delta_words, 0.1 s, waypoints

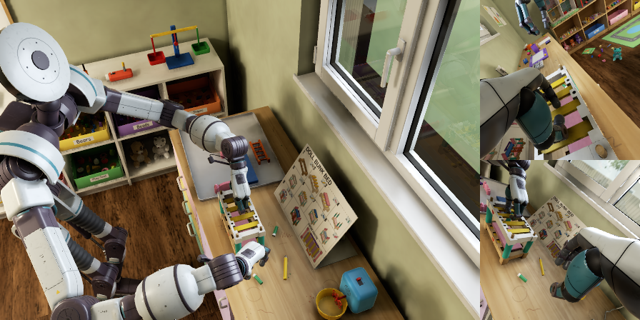R -16 1289 774, 9 99 12, 62 -15 77, 40, tips 22 28 153, 33 88 154, 9 88 154. L -67 1408 1117, -3 99 -10, -31 9 95, 7, tips 24 -38 133, 27 -75 136, 9 -55 79. Base. Camera 1564, -3 71 70, 100 5 0

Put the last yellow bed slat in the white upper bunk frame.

R down 1 tipaway 0 open 1t501500500i500500500m500500500 L down 1 tipright 1 close 7t501494498i501505498m500500500 B500499500
